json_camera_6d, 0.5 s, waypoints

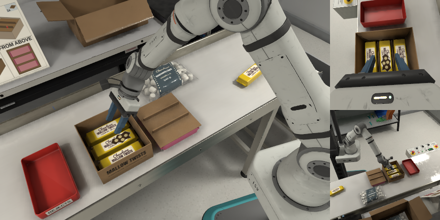R -172 46 843, -44 79 43, -53 -62 58, 57. Base. Camera 784, -5 -66 -75
{"arm": {"position": [-0.172, 0.046, 0.843], "rotation": [-0.725, -0.025, -0.688, -0.531, -0.615, 0.582], "gripper": 0.057}, "base": [0.000, 0.000, 0.000]}

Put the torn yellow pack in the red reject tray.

{"arm": {"position": [-0.183, 0.094, 0.883], "rotation": [-0.729, -0.030, -0.684, -0.524, -0.620, 0.585], "gripper": 0.057}, "base": [0.000, 0.000, 0.000]}
